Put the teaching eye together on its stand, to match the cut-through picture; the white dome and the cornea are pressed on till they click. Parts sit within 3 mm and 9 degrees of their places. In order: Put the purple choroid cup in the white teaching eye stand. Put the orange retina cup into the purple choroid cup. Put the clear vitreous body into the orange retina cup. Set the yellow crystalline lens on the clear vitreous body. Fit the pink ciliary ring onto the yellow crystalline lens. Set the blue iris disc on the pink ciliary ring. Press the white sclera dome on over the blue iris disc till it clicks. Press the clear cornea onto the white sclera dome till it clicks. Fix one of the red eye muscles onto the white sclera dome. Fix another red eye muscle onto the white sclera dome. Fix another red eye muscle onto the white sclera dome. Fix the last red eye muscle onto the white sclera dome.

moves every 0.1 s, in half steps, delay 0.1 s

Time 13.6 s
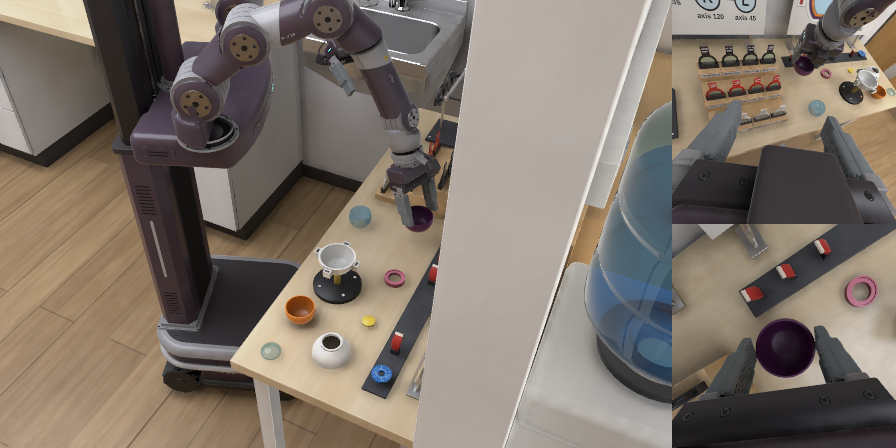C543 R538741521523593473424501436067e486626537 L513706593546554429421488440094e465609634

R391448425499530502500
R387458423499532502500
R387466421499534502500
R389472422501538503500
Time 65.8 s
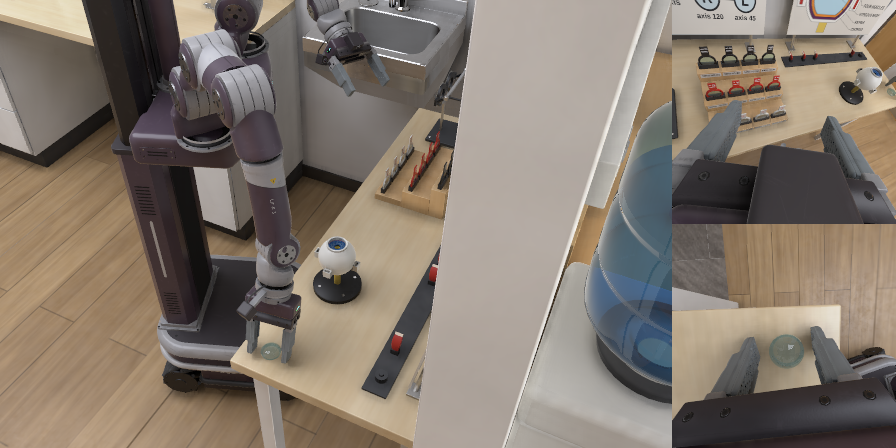C543 R464762443489594469405500531060e459643482 L513706592546554429421489440094e464609634

R499498502
R499498502498500499474
hold
hold
hold
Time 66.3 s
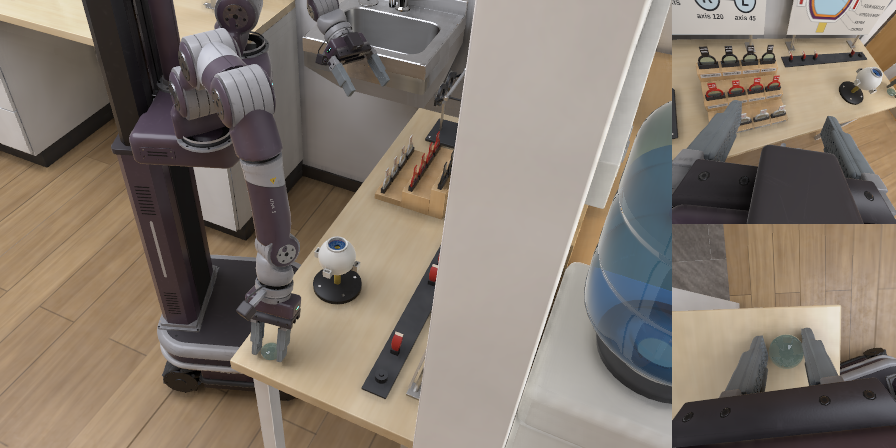C543 R464762443490594468405500531038e458643483 L513706592546554429421489440094e464609634

hold
R499498502500500500494
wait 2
R498486503500500500490
R500470504
R507450511500498500500
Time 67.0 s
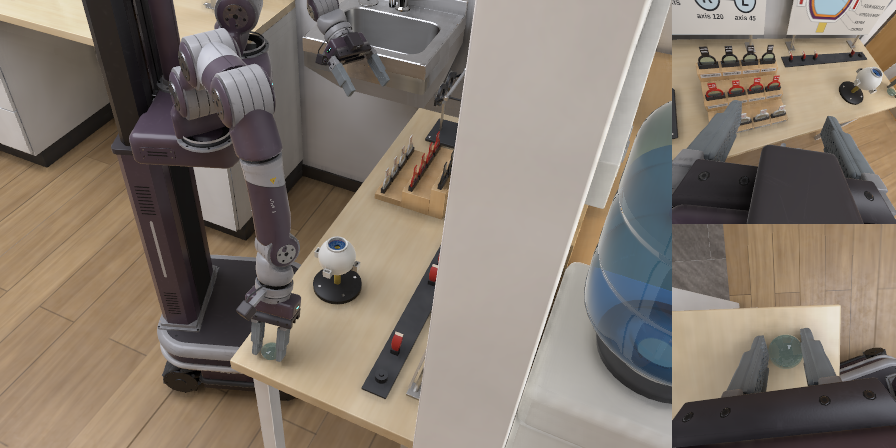C543 R463761443490594468405500531038e458640483 L513706592546554429421489440094e464609634

R518432525500494500500
R536418548500486500500
R553412570502478501500
R564416587502472501500
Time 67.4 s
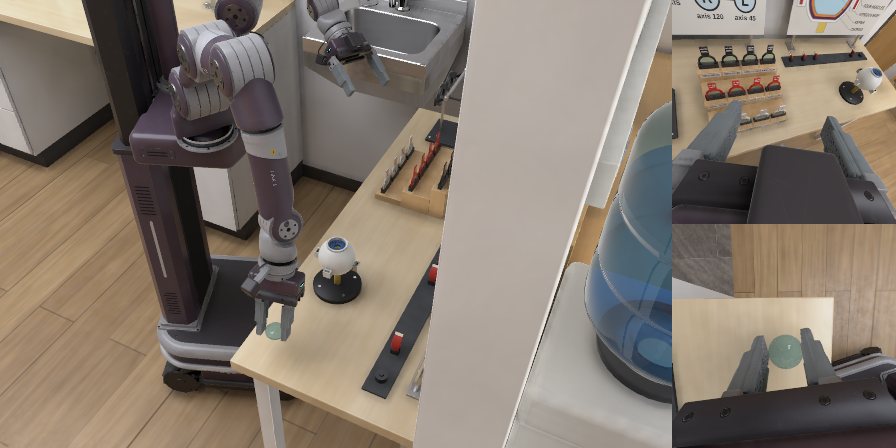C543 R469746450492594467403501525038e460626494 L513706592546554429421489440094e464609634

R569424594502468501500
R573432599503464499500
R574438600503462499500
R572448596503462499500
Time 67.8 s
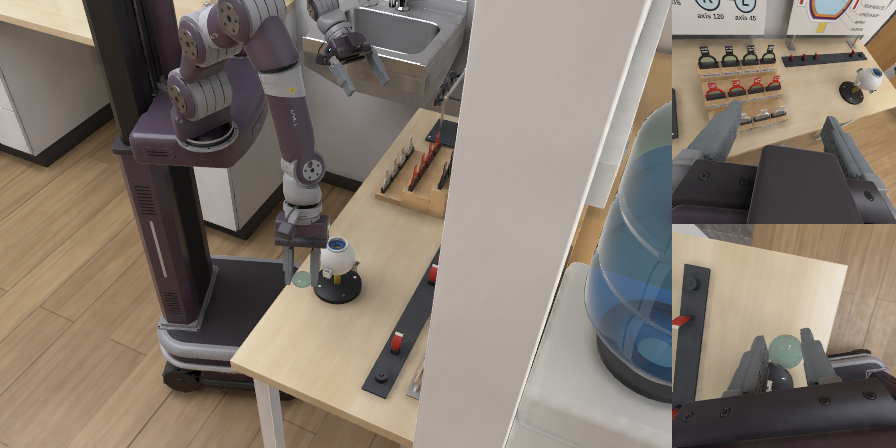C543 R481732467498594466400500505038e462615507 L513706592546554429421489440094e464609634

R566460590502464501500
R551480569503472499500
R533498546503482499500
R516512524503490499500
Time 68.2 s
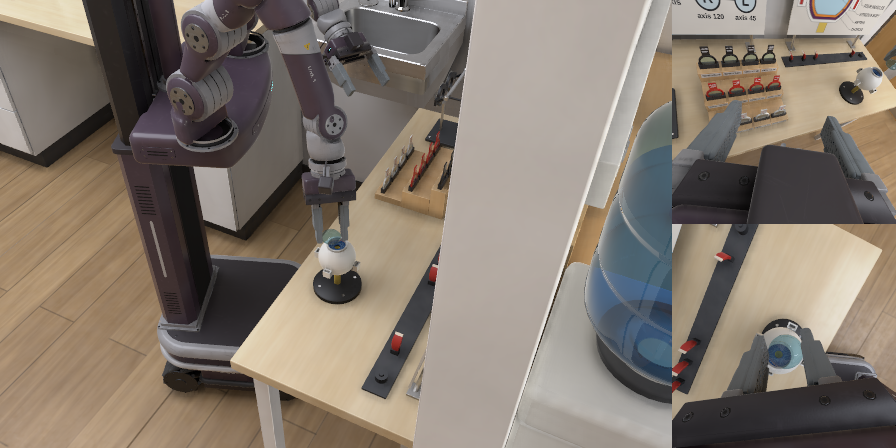C543 R495724485506594466402499481038e463608520 L513706593546554429421489440094e464609634

R506516509
R499512502
hold
hold
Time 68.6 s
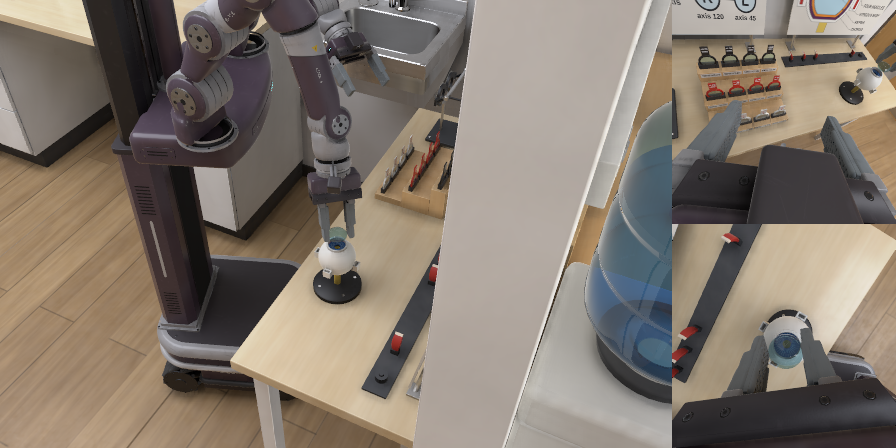C543 R497726488508594468403500477038e466610521 L513706592546554429421489440094e464609634

hold
R498508499
R498518499
R498518499
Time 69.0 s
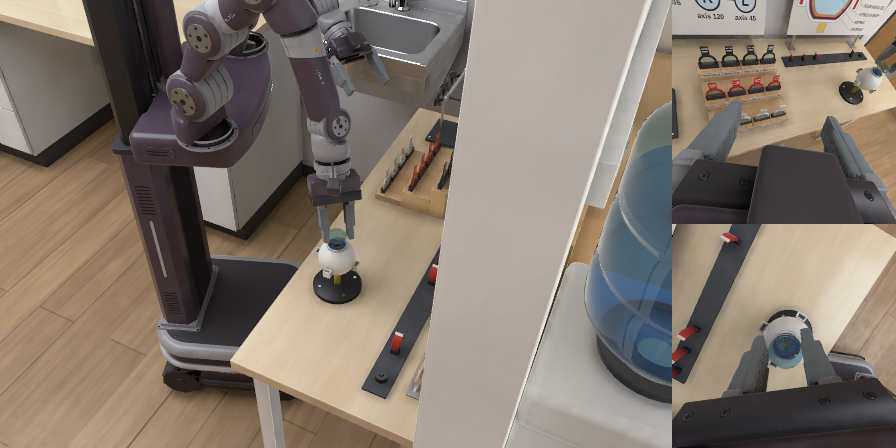C543 R497728488507594468403500477038e466610521 L513706592546554429421489440094e464609634

R500510500
R499508502
R499508502
R499510502
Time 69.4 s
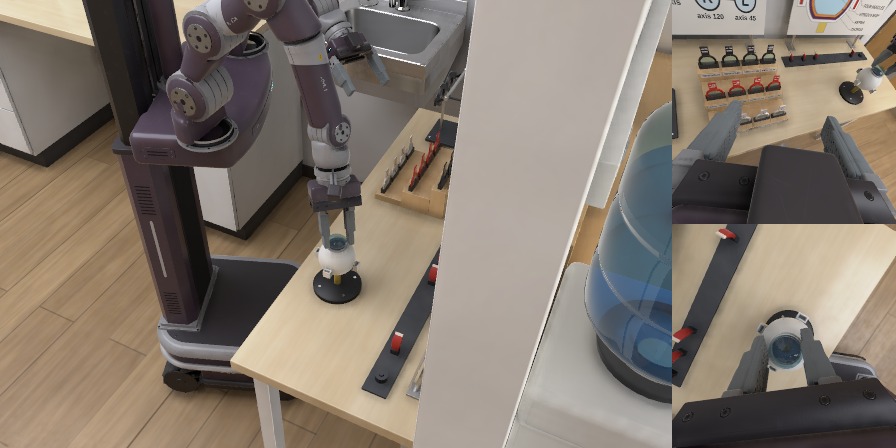C543 R497731488508594468403500477038e468613519 L513706592546554429421489440094e464609634

R497510501
R497510501
R497516501
hold
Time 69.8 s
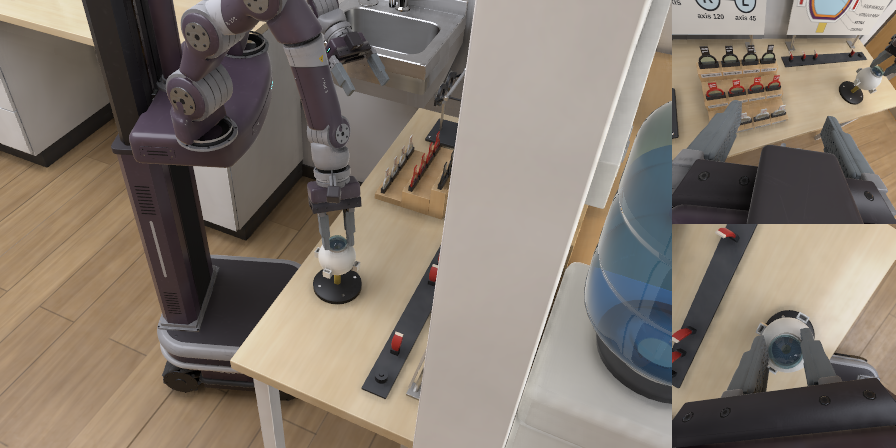C543 R497732488508594467403500477038e468614519 L513706593546554429421489440094e465609634

hold
R499508502
R499502502
R499498502
